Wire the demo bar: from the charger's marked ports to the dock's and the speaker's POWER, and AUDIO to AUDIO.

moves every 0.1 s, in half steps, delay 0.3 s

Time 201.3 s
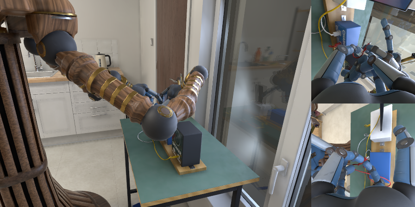C520 R516595501446576537561566455003t500490662i616500677m500512662r384500677e506560385 L509590496582557503519467593000t500467617i523501679m500506654r478500679e399593574

L508506500
Lt500499503
Lt500499504
Lt500498505
hold
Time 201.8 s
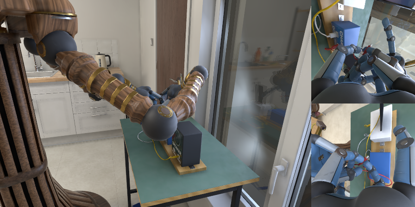C520 R516595501446576537561566455003t500490662i616500677m501512662r384500677e506560385 L513593496583556504518466592000t500467617i523501679m500506654r478500679e400593573

hold
Lt500499505i492499499r508500499
Lt500499503i492499500
Lt500499502i492500499r508500499
Li492500499r508500499
Lt500499503i492500499r507500499
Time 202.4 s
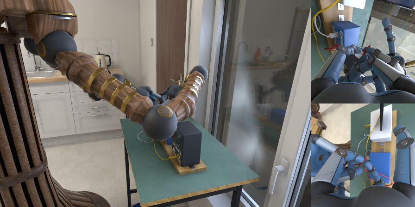C520 R516595501446576537561566455003t500490662i616500677m501512662r384500677e506560385 L513593496583556504518466592000t500467617i519500679m500506654r481500679e400593573

Lt500499504
Lt500499505i494500499r505500498
Ri499500500m497492495r501500500 Li492500497r508500496
Li489500495r511500494
Li488501493r514501492
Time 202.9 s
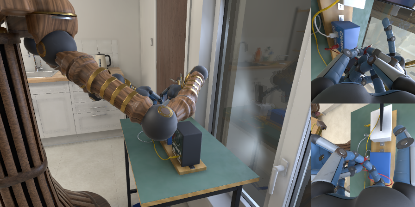C520 R516595501446576537561566455003t500490662i616500677m501512662r384500677e506560385 L513593496583556504518466592000t500467617i511500679m500506654r489500679e400593573

Lt500499503i487501492r515501492
Lt500499502r516501490
Rt500504497m498493496
Rt500501499m499498499
Rt500499500m500501500
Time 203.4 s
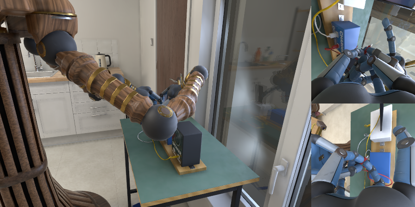C520 R516595501446576537561566455003t500490662i615500677m501512662r385500677e506560385 L513593496583556504518466592000t500467617i510500679m500506654r489500679e400593573

Rt500499500
Rt500498500m500502500
Rt500497500m499502500
Rt500493500i506500497m499506500r494500497
Rt500491500i518500490m499510500r482500491
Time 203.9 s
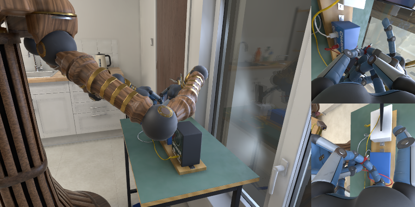C520 R516595501446576537561566455006t500489662i615500677m501514663r385500677e506560385 L513593496583556505518466592000t500467617i510500679m500506654r490501679e400593573

Rt500492500i520500489m499508500r480500488
Ri520500488m500504500r481500488
Ri514500490r486500490
Ri509500492m500499500r491500493
Ri505500495r496500496
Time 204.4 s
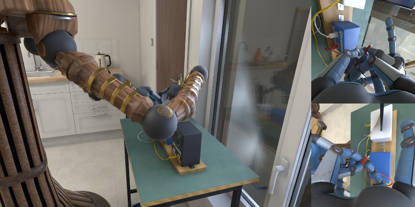C520 R516595501446576537561566455025t500478662i633500668m500523663r367500668e506560385 L513593496583556505518466592000t500467617i510501679m500506654r490501679e400593573

R498496499r497500497
R498494499i502500498r496500496
R502490494
R508484488
R513476479i501500500
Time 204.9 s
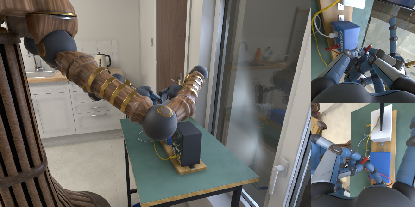C520 R516594501446576537561566455026t500477662i645500658m500523663r358500661e506560385 L513593496583556505518466592000t500467617i510501679m500507654r490501679e400593573

R518470470499498498500
R523460451501494490500 L494500494
R531450434501488482500e500456460 L490500484
R532448424502478467500e499446454 L485504460504502501500
R528450423501466456500e498442453 L479508437510506503500
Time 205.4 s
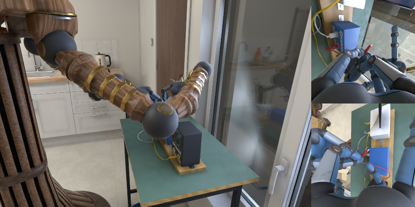C520 R520589495447577536562564455026t500477662i647500657m500523663r358500661e506557382 L513593496583556505518466592000t500467617i510501679m500506654r490501679e400593573

R523456425498460451500 L476514413518510510500
R522460429496456451500 L475516396526516518500
R521464431495454455500 L476520388531520522500
R520464429493454456500e484428449 L476520388530522524500
R518466428489454459500e478412441 L478522389528522523500
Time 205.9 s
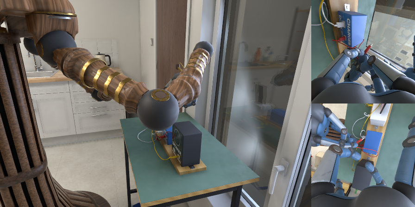C520 R530577475469591526590537478026t500477662i646500657m500523663r358500661e505544369 L509596480580560505525459588000t500467617i510501679m500506654r490501679e408591566

R516468426488452465500e473424446 L476522392528522525500
R516470421488448471500e464420445 L474526394528524525500
R517472417485444474500e457424443 L474530394525526527500
R517474411483442480500e458448454 L476544409523528526500
R515480408482440484500e456472459 L480558435522530525500
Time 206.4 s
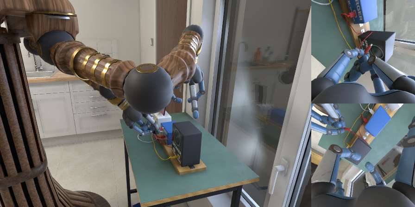C520 R537569454497599512598500522026t500477662i646500657m500523663r358500661e499526355 L503604449566575510552446566000t500467617i510501679m500507654r490501679e429579543

R512490407482440490500e452478460 L502562499520530525500
R508498406478440495500 L530552559518530524500
R496518411476440497500 L548546577513524519500
R485540420475440499500 L550540563507516511500
R471560437475442501500 L539526537503510503500
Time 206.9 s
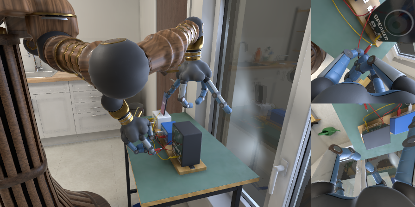C520 R543564428510600499570494571026t500477662i646500657m500523663r358500661e487512342 L500618435549586513578450536000t500467617i510501679m500507654r490501679e437571525

R458576460473444500500e472506483 L526516516
R450586485471444499500e491502495 L514508508
R446590505470446501500 L505502506
R450586514477458501500e519502512 L501500504
R454576515487474502500e521482513 Le502496494
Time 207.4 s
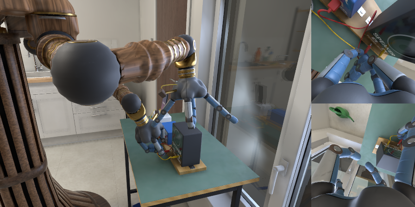C520 R537579410516597482521514597026t500477662i646500657m500523663r358500661e475513333 L511627447544589513585454524000t500467617i510501679m500507654r490501679e437570534

R465552504493488502500e511484505
R479530494
R492512493
R496500499502500501500 L498496499
hold
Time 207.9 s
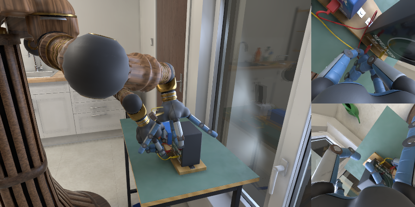C520 R526599412521594472493530595026t500477662i646500657m500523663r358500661e478511335 L512627448545589512585454524000t500467617i510501679m500507654r490501679e437570534

R498498501
hold
L499498502
L501496502499500502500
L503494503499502502500
L505494504499502502500
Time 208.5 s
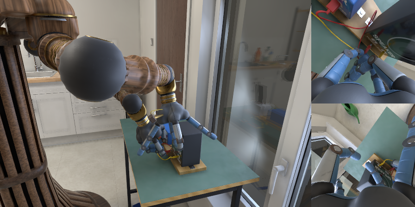C520 R526600411521594473493529596026t500477662i646500657m500523663r358500661e477512335 L512627448545589512585454524000t500467617i510501679m500507654r490501679e438571534

L505494504499502502500
L504494501499502502500
L504496501
L503498503
L503498503
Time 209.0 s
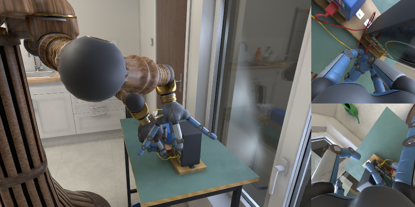C520 R526600411521594473493529596026t500477662i646500657m500523663r358500661e477512335 L513626448543589512586455523000t500467617i510501679m500507654r490501679e438570535

L503496503
L502496501
L503498503
L503498503
L505498504
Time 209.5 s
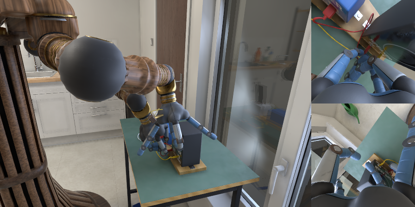C520 R526600411521594473493529596026t500477662i646500657m500523663r358500661e477512335 L515626449543590511587456523000t500467617i510500679m500507654r490500679e439569535

hold
hold
hold
R500490508500498500500
R503482518502494499500
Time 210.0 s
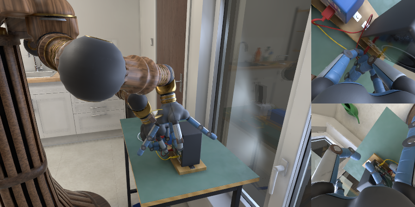C520 R526600411521594473493529596026t500477662i646500657m500523663r358500661e477512335 L516626449543590511587456523000t500467617i510498679m500507654r490499679e439569534

R507466531509484497500
R509452540516472495500
R517440555517458493500
R527442571515452492500
R543470580510450495500
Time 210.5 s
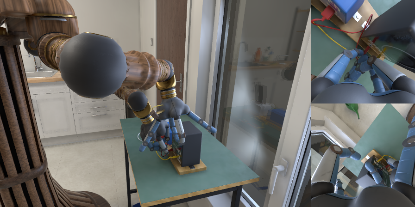C520 R528595416524595480485524596026t500477662i646500657m500523663r358500661e477510335 L516626449543590511587456523000t500468617i510498679m500507654r490498679e439569534

R551504578503454497500e550506534
R547530558501468498500
R531542535502484499500
R516538517
R505528506502498499500
